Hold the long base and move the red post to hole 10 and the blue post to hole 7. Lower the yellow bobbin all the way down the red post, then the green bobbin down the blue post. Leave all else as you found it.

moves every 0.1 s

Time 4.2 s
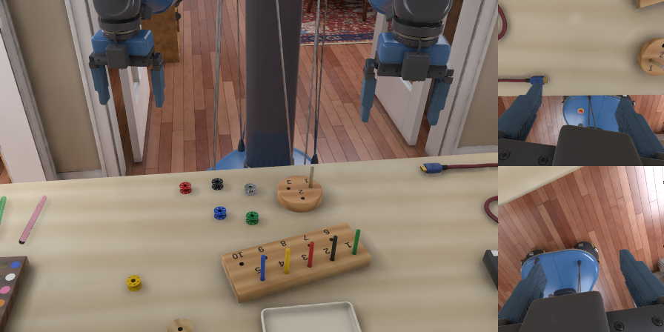C537 R442614452500600500400500509094e452580527 L556603419500600500400500509094e560569494

R500500500500500500460 L500500500500500500460
R503500497499499500460 L499500499499501500460
R507499492498498499460 L497500496498502501460
R516499482495496499500 L494501491497505503460
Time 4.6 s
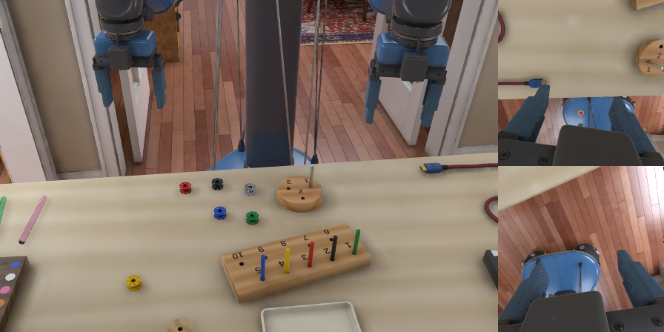C537 R444614450500600498400500508088e453580526 L555603418499600498401500511077e560569494

R526499471492494498460 L491502486496508504460
R533498463490492498460 L488504482494510505460
R537498459489491498460 L486505480492512506460
R538498458488491497500 L485504479492512506473
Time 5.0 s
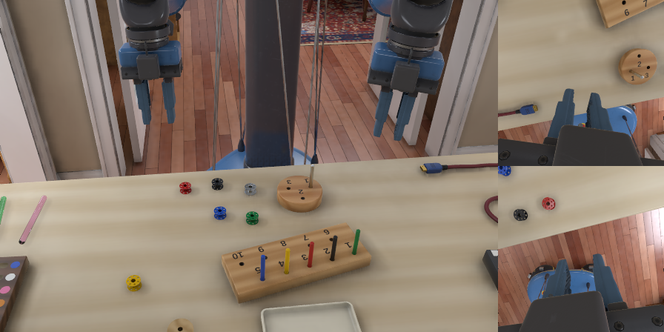C537 R460613432505598483400504494024e456578520 L549605409490599489404493528012e560568493

R538497458488491497500 L485503479492512506500
R537497458488490497500 L485503479492512506500
R538497458488490497500 L485504479492512506500
R538497457488491497500 L485503479492512506500
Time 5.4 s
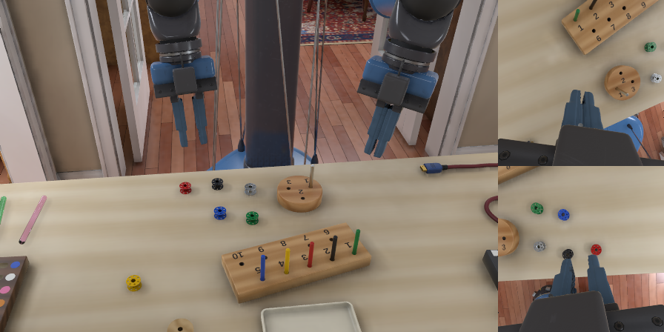C537 R476612413512594467402505479020e460574512 L542607400478596481412489547003e560566489

R538496458488491497500 L485503479492512506500
R538496458488490497500 L485504480492512506500
R539496458488491497500 L485503480492513506500
R538496458488491497500 L485503480492513506500
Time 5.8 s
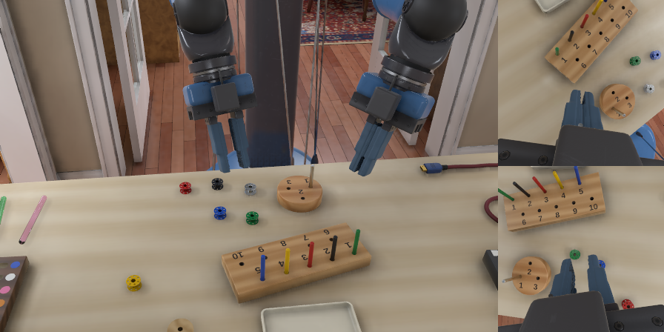C537 R494611395522586454407505465020e466567502 L535608390465591476424488564003e560562485

R538496459488490498500 L485502480492512506500
R536497462488491498500 L486503482493511505500
R532497465489492497500 L488502484493510505500
R523497474492494498500 L491501489495507504500
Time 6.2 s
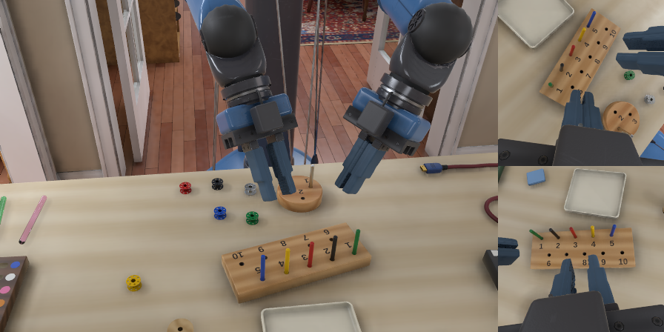C537 R509610378531577445412501452020e471555490 L530610382454585473436490577003e560556479

R513497486495497499500 L495500494497504502500
R505498495 L498500498
hold
hold
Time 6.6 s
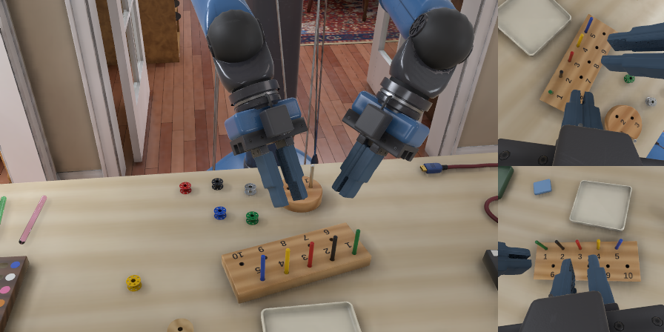C537 R511610376532576443413500451020e473550486 L529610381453584473438491578003e560554477

hold
R500500499
L500499500
hold
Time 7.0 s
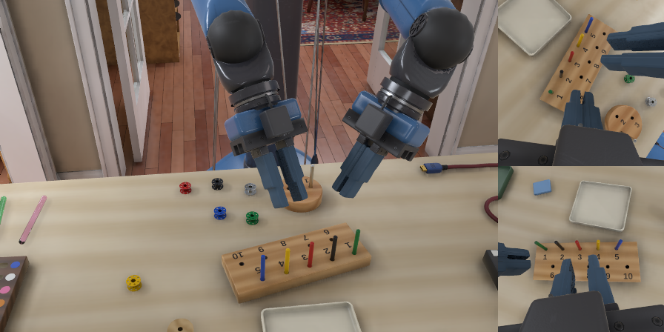C537 R511610376532576443413500451020e473550486 L529610381453584473438491578003e560554477

Re500505501 Le500504500
hold
R500499500e500510502 Le500508500
Re500512502 Le500510500
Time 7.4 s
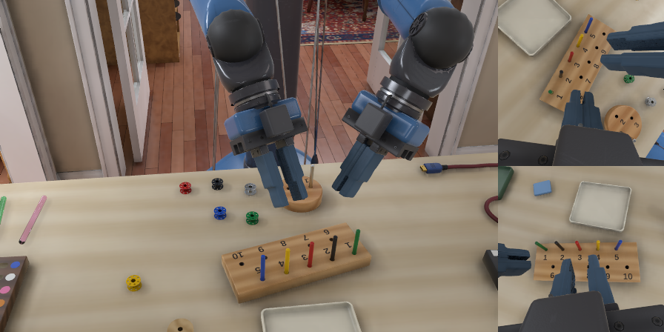C537 R511610376532575443413500451020e473553486 L529610382453584473438491578003e560556477

Re499514502 Le500512500
Re500513502 Le500511500
Re500515502 Le500512500
R500499501e500516501 Le500513499
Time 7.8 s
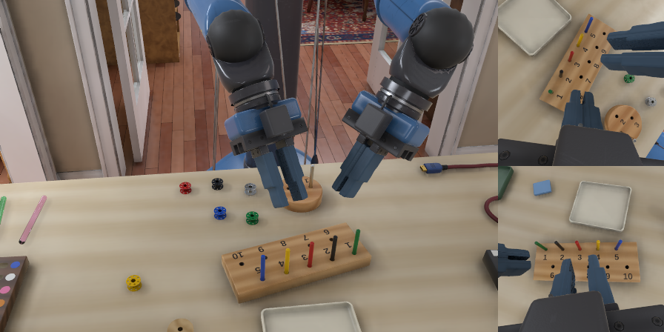C537 R511609376532575443413500451020e473559487 L529610381453584473438491578003e560562477

Re500517501 L500498500e500514499
Re500517500 Le500515499
Re500518500 Le500516498
Re500518499 Le500517498
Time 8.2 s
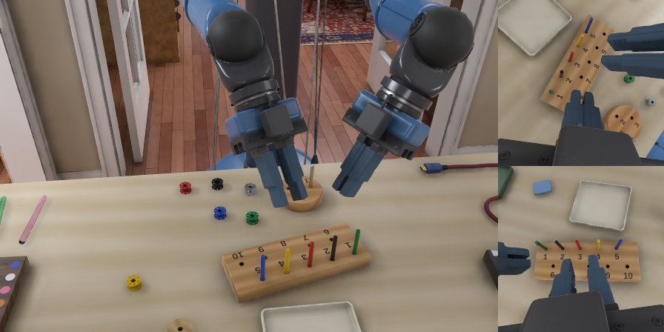C537 R511610376532576443413500451020e473567487 L529609381453584473438491578003e560569477

Re500518499 Le500517497
Re500518498 Le500516497
R500499500e500517498 Le500516497
Re501516497 Le500515496
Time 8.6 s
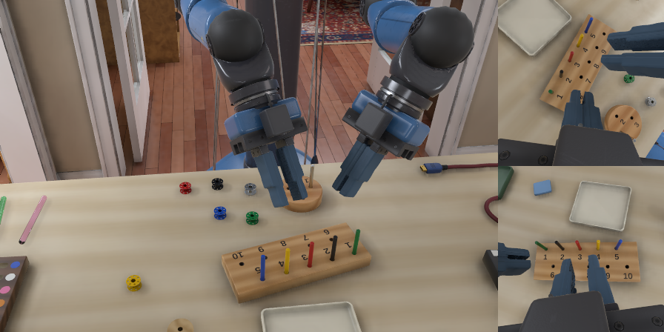C537 R511609376532575443413500451020e473575487 L529609381453584473438491578003e560576476

Re501516497 Le500515496
Re501516497 Le500515496
Re501516497 Le500514496
Re501515496 Le500514495
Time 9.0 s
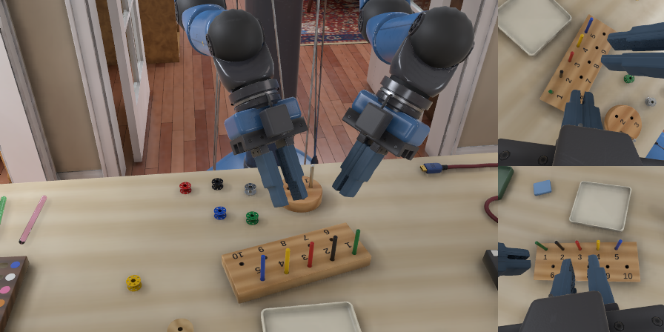C537 R511609376532575443413500451020e473582485 L529609381453584473438491578003e560583474

Re501515496 Le500514495
Re501515496 Le500514495
Re501514496 Le500513495
Re501513495 Le500512495
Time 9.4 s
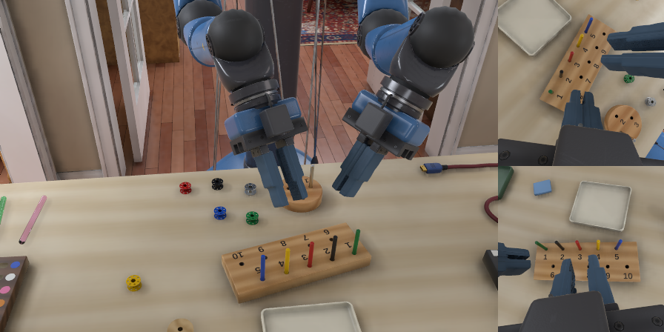C537 R511609376532575443413500451020e474589484 L529609381453584473438491578003e560589472

Re501513495 Le500512495
Re501513495 Le500512495
Re501512495 Le500512494
Re501512495 L500500500e500511494
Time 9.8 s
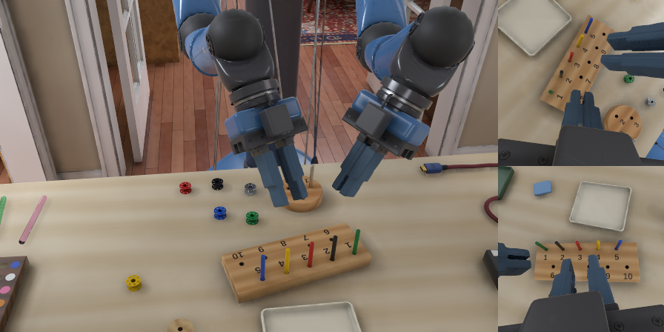C537 R511609376532575443413500451020e474595482 L529609381453584473438491578003e560594470

Re501512495 Le500511494
R500500500e501512495 Le500511494
Re501511495 Le500511494
Re501510495 Le500509495
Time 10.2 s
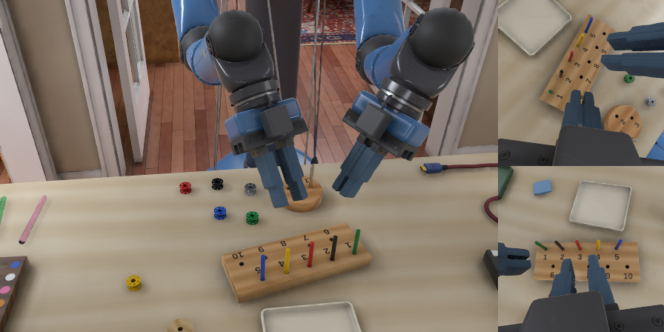C537 R511610376532576443413500451020e475600479 L529610381453584473438491578003e560599467

Re501507496 Le500507496
Re501506497 Le500506497
Re501505498 Le500505497
Re500504498 Le500504498
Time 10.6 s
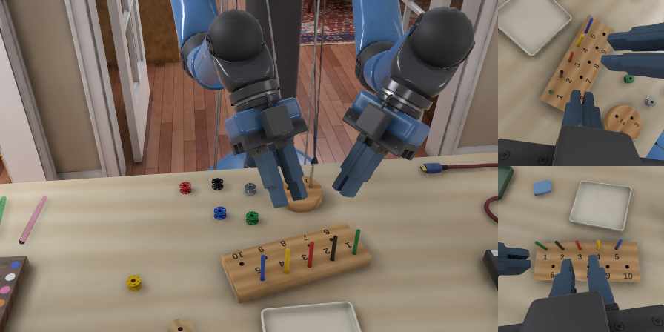C537 R511609376532576443413500451020e475603478 L529609381453584473438491578003e560602465

R500500500e500504498 Le500504498
L499501501
hold
L500500500
hold
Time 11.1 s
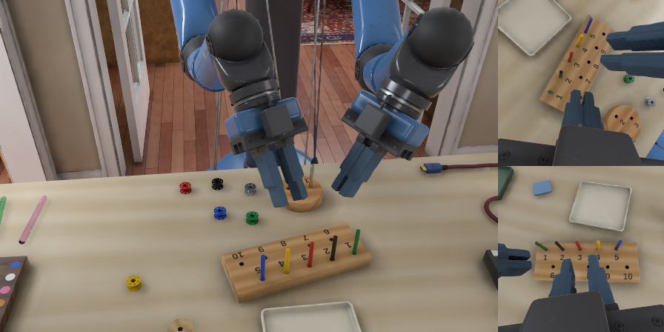C537 R511609376532575443413500451020e475604477 L529610381453584473438491578003e560603465

hold
R505506494 L499503500499502501500
R510510488 L499507501497505502500
R512510487 L498512501495508504500
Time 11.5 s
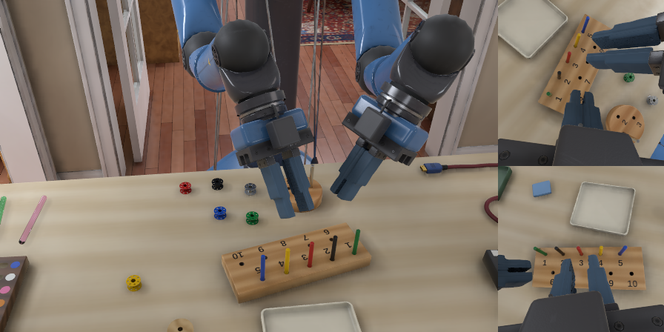C537 R514612372532576443413500451020e476602477 L528612382450582473443492582003e560604466

R510509488 L498515500493511506500
R506505493 L497516500492513506500
L497517501492513506500
L497517501493511505500
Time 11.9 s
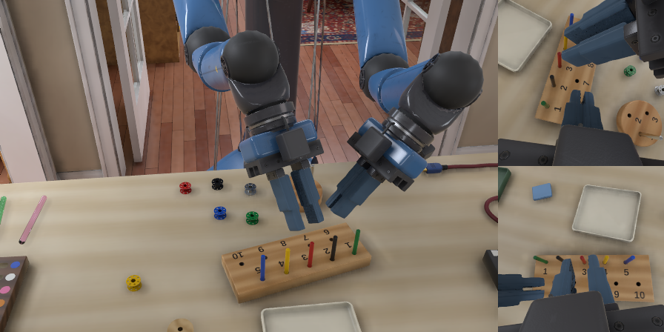C537 R516614370532576443413500451020e478599475 L527619382437574475460497591003e563609469

L498517501494508504500
L498515501497505503500
L499514501
L500511500
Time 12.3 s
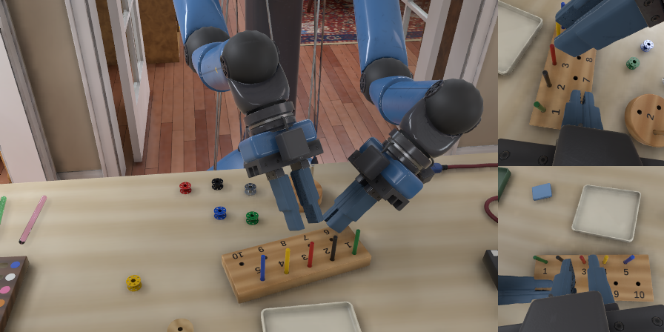C537 R516614370532576443413500451020e478599475 L526626382433571476466500594003e564613471

L500509501
L500509501
L500509501
R500501500
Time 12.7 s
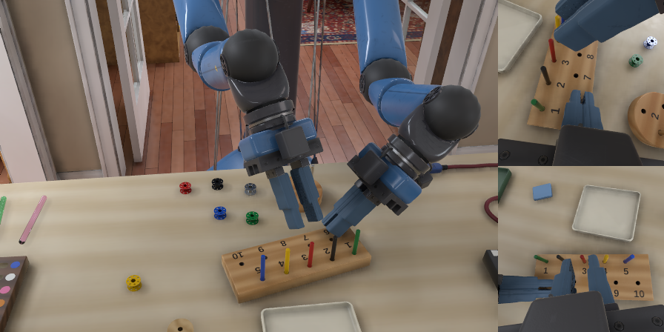C537 R516614370532575443413500451020e478599475 L526628382433570475465501594003e565614472

L501509501
hold
L500509500
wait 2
R500501498
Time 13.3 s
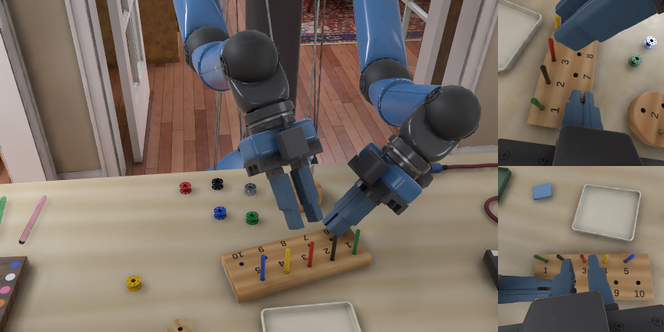C537 R516614370532575443413500451020e478599476 L527628382433570475466501594003e565614472

R500501497
hold
hold
hold
R502506496
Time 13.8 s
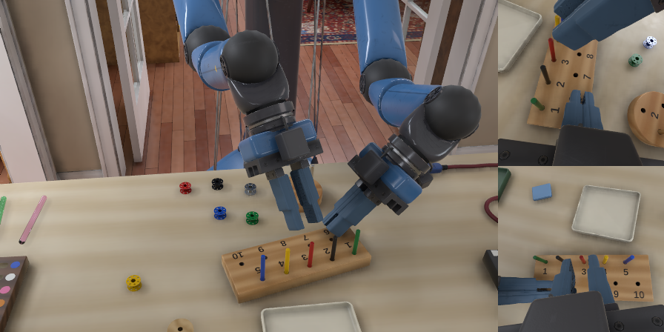C537 R516614370532575443413500451020e477599475 L527628382433570475466501594003e565614472

R503512493
R504514492
R504514492
R504513492
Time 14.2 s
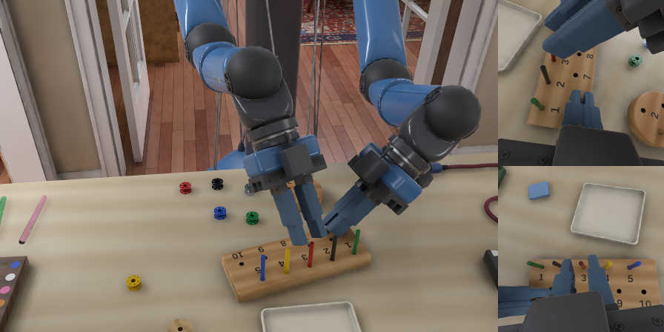C537 R517619367532575443413500451020e478597475 L527628382433570475466501594003e565614472

R503512493
R502507496
hold
R500501499
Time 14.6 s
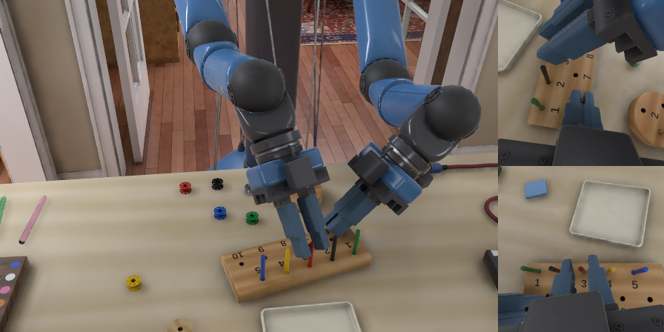C537 R518622365532575443413500451020e479595474 L527628382433570475466501594003e565614472

R500502499500500500480
hold
hold
hold
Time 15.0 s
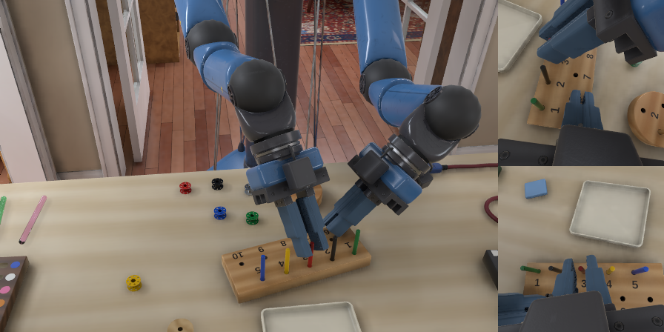C537 R518623366532575443413500451008e478595474 L527628382433570475466501594003e565614472

hold
hold
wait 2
R500497499
R500493499
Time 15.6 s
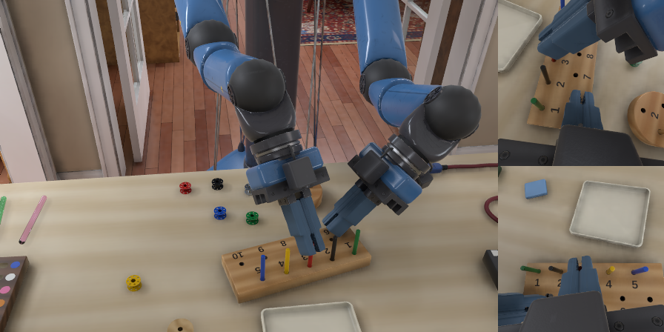C537 R518622366532575443413500451004e478595474 L527628382433570475466501594003e565614472

R500491499
R500492498
R500490498
R500490499
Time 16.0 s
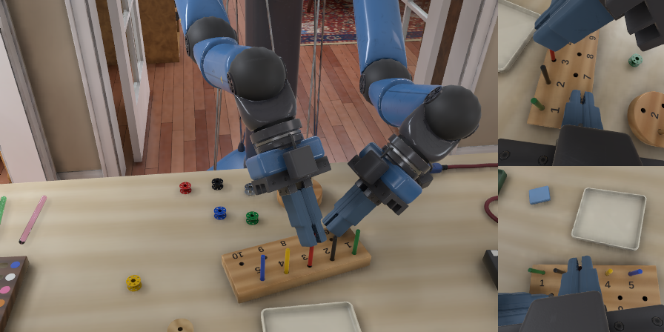C537 R518617365532575443413500451004e479593473 L527628382433570475466501594003e565614472

R500494499
hold
hold
hold
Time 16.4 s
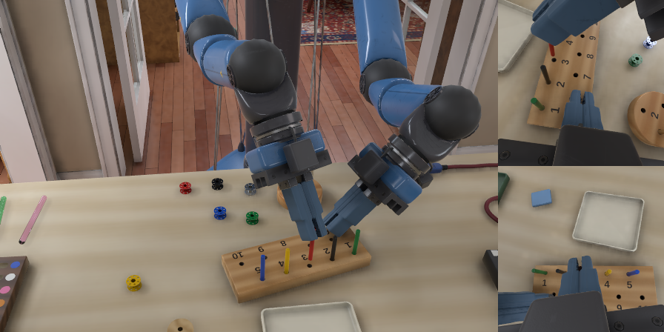C537 R518615365532575443413500451004e479593473 L527628382433570475466501594003e565614472

R493501499
R485502499
R474503500
R465504501
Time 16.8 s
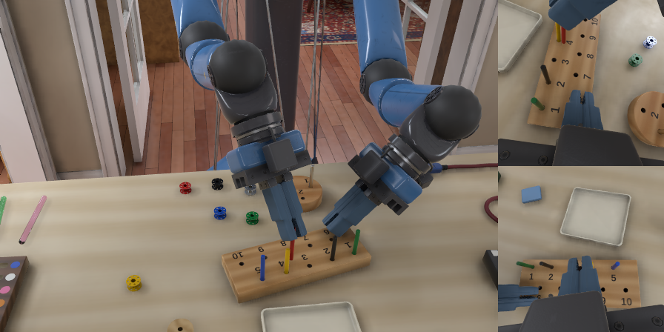C537 R509616366532575443413500451004e475596473 L527628382433570475466501594003e565614472

R462504500
R465504500
R474503499
R484502499
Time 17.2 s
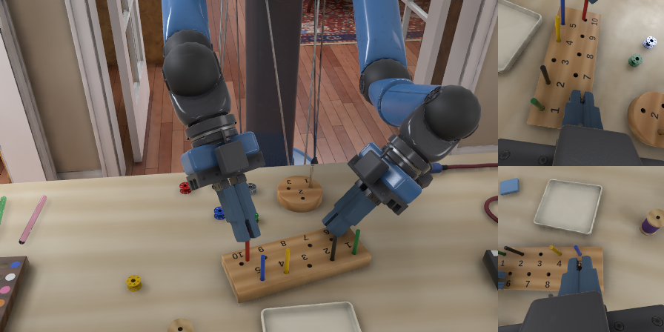C537 R496617366532575443413500451004e467600474 L527628382433570475466501594003e565614472

R492501499
hold
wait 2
R501502499
R501505498
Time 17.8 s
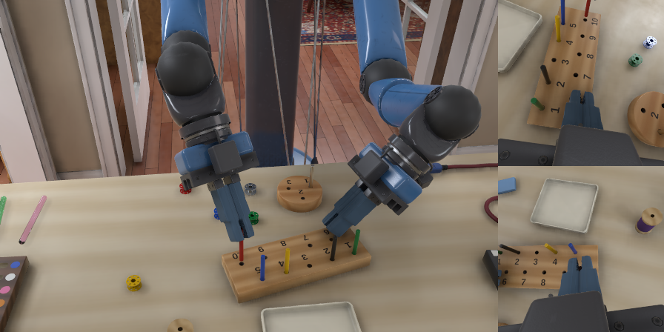C537 R495617366532575443413500451004e466601474 L527628382433570475466501594003e565614472

R501507498
R500506499
R500506499
R500506499
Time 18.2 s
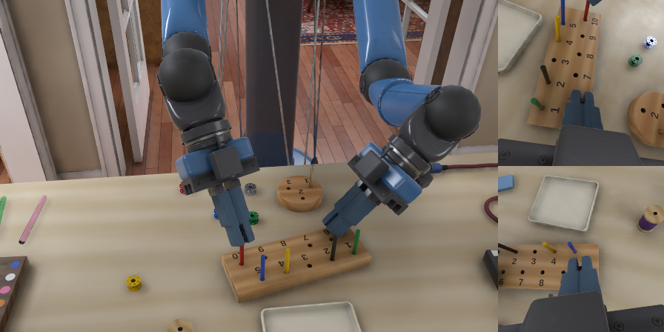C537 R495619366532575443413500451004e466601474 L527628382433570475466501594003e565614472

R500508499
R500510498
R501511498
R500506498
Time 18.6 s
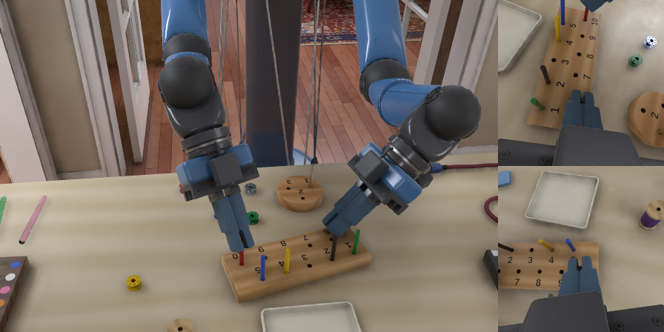C537 R495622366532575443413500451004e466602475 L527628382433570475466501594003e565614472

R500504499
R500503499
hold
hold
R500502499500500500511
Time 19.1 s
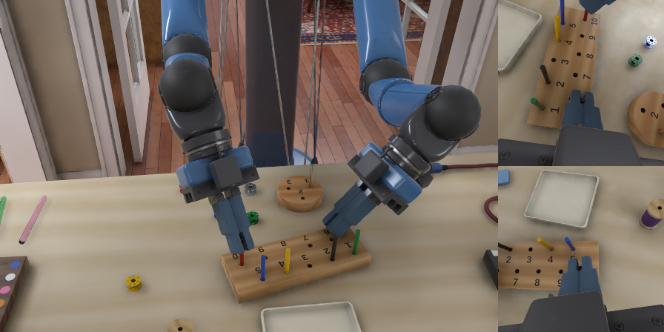C537 R495623366532575443413500451004e466603475 L527628382433570475466501594003e565614472

hold
hold
hold
hold
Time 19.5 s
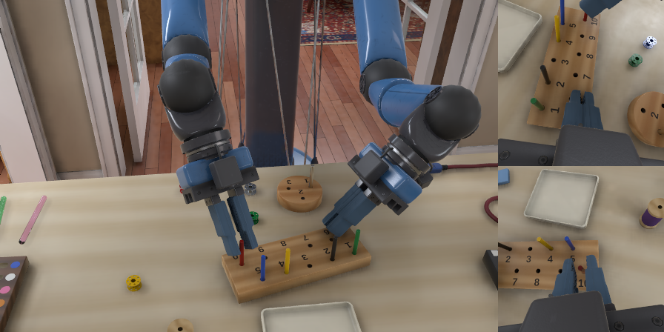C537 R495623366532575442413500451015e466603475 L527628382433570475466501594003e565614472

hold
R501495498
R502485497
R506481496501500500505
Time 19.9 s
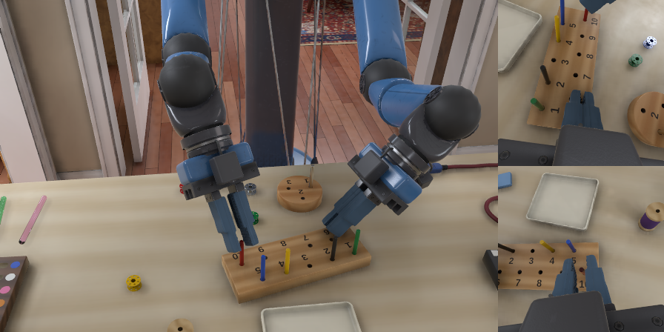C537 R495619366532575442413500451015e466601475 L527628382433570475466501594003e565614472

R513485493501499500500
R514491492
R507497495
hold
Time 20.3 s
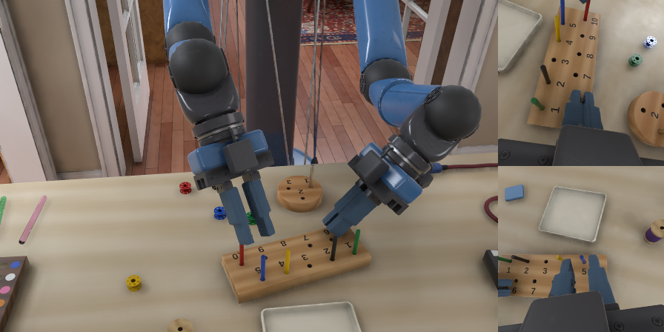C537 R499615364533576443413500450020e469595472 L527628382433570475466501594003e565614472

hold
hold
hold
R502506496
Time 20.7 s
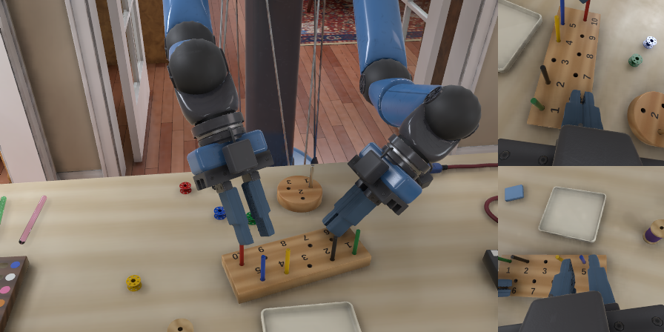C537 R499615364533575443413500450020e469595472 L527628382433570475466501594003e565614472

R503511493
R504514492
R505514492
R505513492
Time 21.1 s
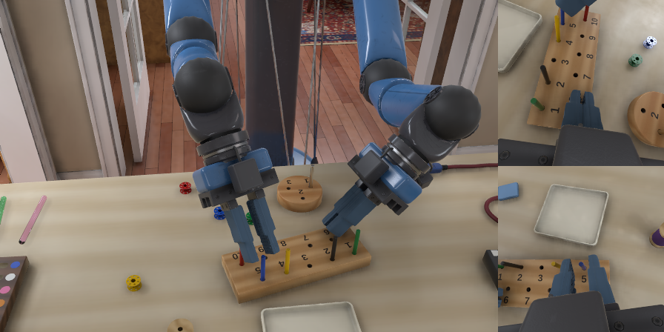C537 R501620361533575443413500450020e469593471 L527628382433570475466501594003e565614472

R504511493
R502507495
hold
hold
R499501499500500500479
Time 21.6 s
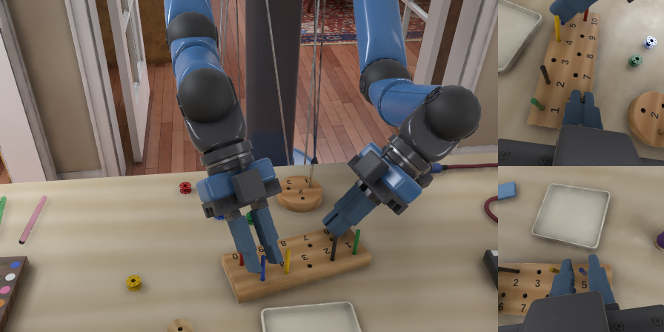C537 R502622359533575443413500450020e470590470 L527628382433570475466501594003e565614472

hold
hold
hold
hold
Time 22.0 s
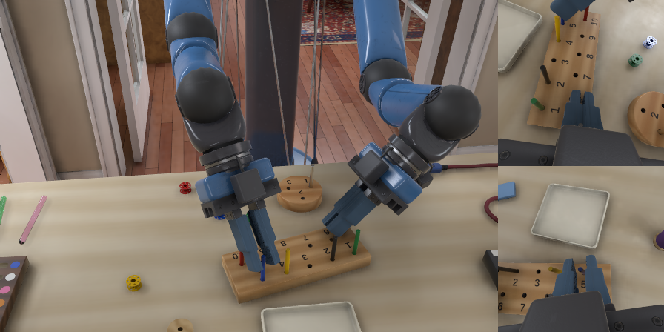C537 R502622359533575443413500450008e470590470 L527628382433570475466501594003e565614472

hold
hold
hold
R501498499
R501494499
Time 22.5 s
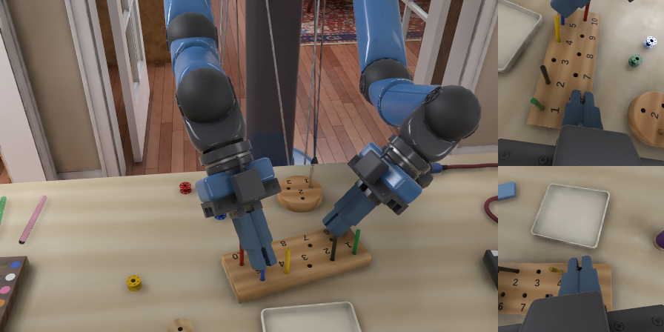C537 R502622359533575443413500450004e470590470 L527628382433570475466501594003e565614472

R500492499
R500491499
R500490499
R500489499
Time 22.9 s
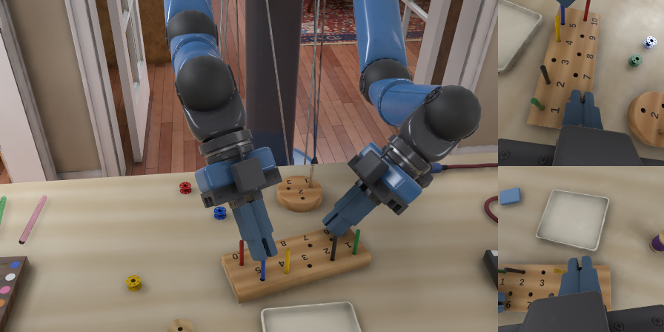C537 R502617359533575443413500450004e470589470 L527628382433570475466501594003e565614472

R500494499
R500499499
hold
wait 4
R501502499
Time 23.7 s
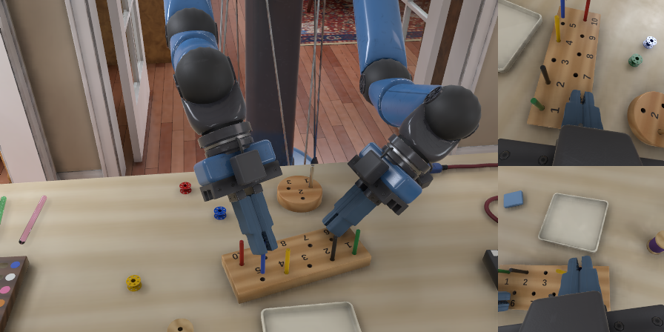C537 R502616359533575443413500450004e470588470 L527628382433570475466501594003e565614472

hold
hold
hold
R505501503
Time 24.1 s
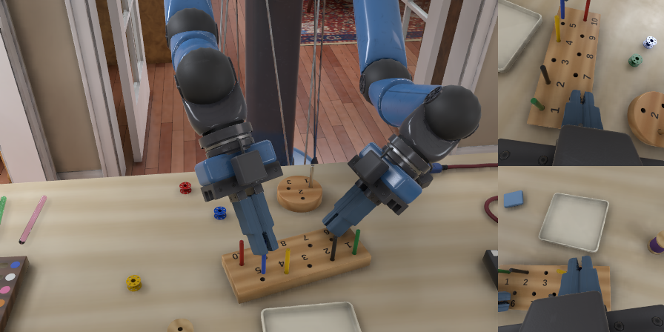C537 R502616360533575443413500450004e470588470 L527628382433570475466501594003e565614472

R512502509
R520503516
R525503522
R528503524
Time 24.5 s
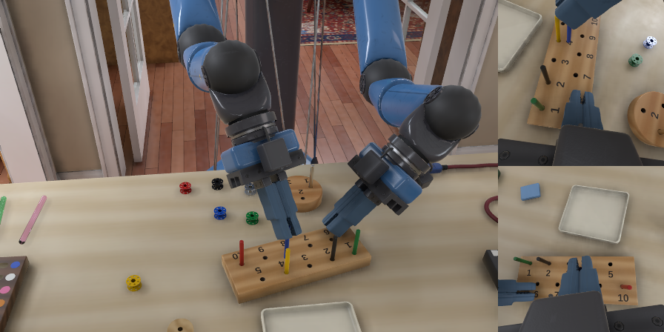C537 R512616368533575443413500450004e474597474 L527628382433570475466501594003e565614472

R527503522
R520503516
R513503510
R506502504
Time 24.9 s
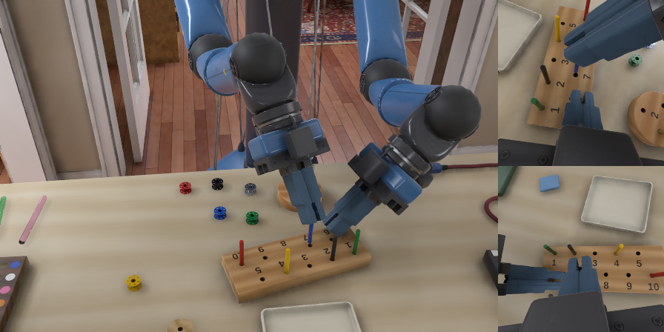C537 R519617375533575443413500450004e479604478 L527628382433570475466501594003e565614472

hold
R500501499
hold
R500502499
R500504499
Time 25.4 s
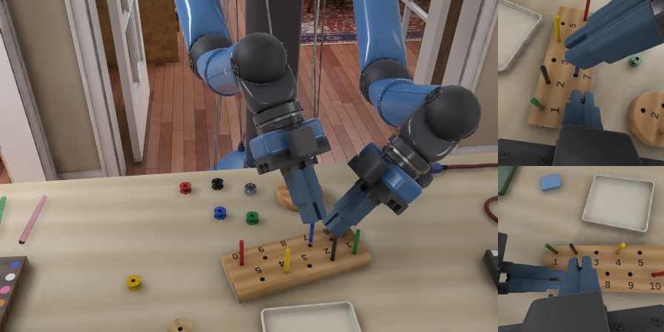C537 R519617375533575443413500450004e479604479 L527628382433570475466501594003e565614472

R500506498
R500506498
R500506499
R500506499
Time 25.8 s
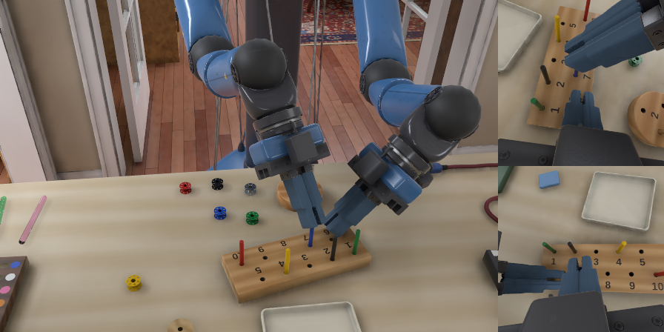C537 R519619375533575443413500450004e479605479 L527628382433570475466501594003e565614472

R500506499
R500506499
R500506499
R500507499
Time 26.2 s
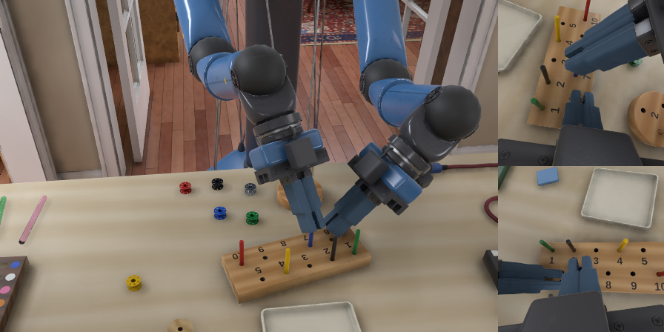C537 R519622375533575443413500450004e479606480 L527628382433570475466501594003e565614472

R500506499
R500504499
hold
hold
R500502499501500500511 L500503500
